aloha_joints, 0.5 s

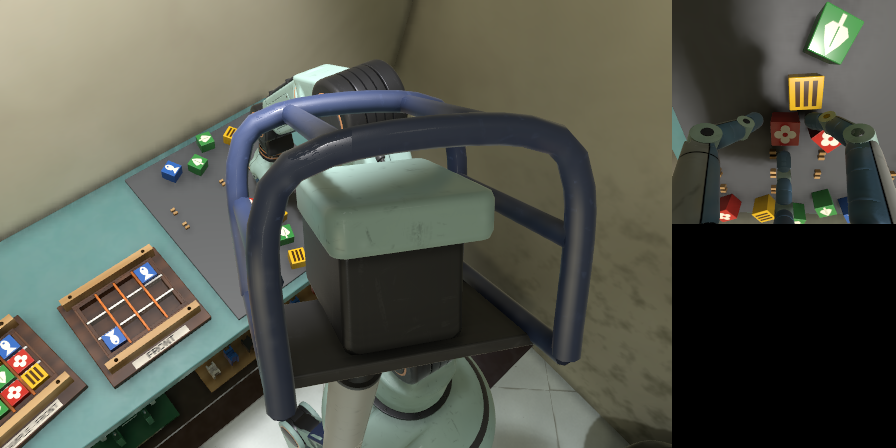R joints 9 30 109 2 34 -73, 454 -72 43, 1 0 -100, 46 89 0, 55, tips 0 -35 147, 30 18 146, -31 18 147. Torso joints 285. Base. Camera -106 386 1132, 32 -41 -85, -64 -76 12
[0.151, 0.518, 1.904, 0.032, 0.590, -1.271, 0.38, 0.000, -0.035, 0.147, 0.030, 0.018, 0.146, -0.031, 0.018, 0.147, 0.285, 0.000, 0.000, 0.000]

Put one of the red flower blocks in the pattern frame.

[0.150, 0.531, 1.906, 0.033, 0.573, -1.270, 0.39, 0.000, -0.036, 0.147, 0.030, 0.018, 0.146, -0.031, 0.018, 0.147, 0.285, 0.000, 0.000, 0.000]
